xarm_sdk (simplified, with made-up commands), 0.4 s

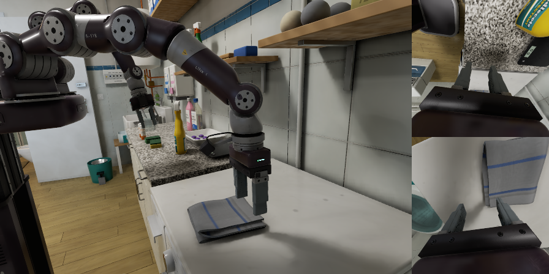R 489 -538 99, 0 -3 -100, 9 100 -3, 70. L 381 62 202, 14 -22 -96, 99 0 14, 40. Camera 233 -906 357, 38 89 -24, 91 -41 -6
right.set_servo_cartesian([488.6, -538.4, 99.0, -178.5, 0.3, 174.8])
right.set_gripper_position(631)
left.set_servo_cartesian([381.3, 61.5, 202.2, 171.6, 12.9, 88.4])
left.set_gripper_position(360)

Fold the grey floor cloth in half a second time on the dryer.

right.set_servo_cartesian([433.1, -558.4, 171.0, -179.9, -0.1, 175.6])
left.set_servo_cartesian([381.0, 61.4, 202.5, 171.5, 12.9, 88.4])
